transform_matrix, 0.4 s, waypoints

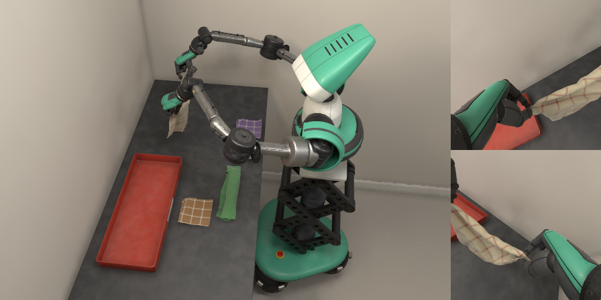R 645 -182 1126, -6 16 -99, 97 23 -2, 0, tips 14 40 123, 16 56 124, 6 44 65, -10 42 58, -21 42 53. L 623 53 1129, 0 -17 -99, -100 -9 2, 0, tips 15 -39 124, 16 -54 125, 7 -45 63, -10 -43 56, -22 -42 51. Base. Camera 150 1208 2229, 15 -66 -74, -98 -21 0
right matrix: -0.224 0.973 -0.058 0.645 0.959 0.231 0.162 -0.182 0.171 -0.019 -0.985 1.126; gripper: 0.000; thumb: 0.014 0.040 0.123; index: 0.016 0.056 0.124; middle: 0.006 0.044 0.065; ring: -0.010 0.042 0.058; little: -0.021 0.042 0.053
left matrix: 0.096 -0.995 -0.002 0.623 -0.981 -0.094 -0.170 0.053 0.169 0.019 -0.985 1.129; gripper: 0.000; thumb: 0.015 -0.039 0.124; index: 0.016 -0.054 0.125; middle: 0.007 -0.045 0.063; ring: -0.010 -0.043 0.056; little: -0.022 -0.042 0.051
base: 0.000 0.000 0.000

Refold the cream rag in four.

right matrix: -0.239 0.971 0.026 0.663 0.954 0.230 0.190 -0.194 0.178 0.070 -0.982 1.076; thumb: 0.015 0.044 0.122; index: 0.016 0.052 0.123
left matrix: 0.083 -0.994 0.075 0.640 -0.983 -0.094 -0.161 0.045 0.167 -0.060 -0.984 1.079; thumb: 0.017 -0.052 0.120; index: 0.019 -0.043 0.120; middle: 0.007 -0.044 0.064; little: -0.021 -0.042 0.052
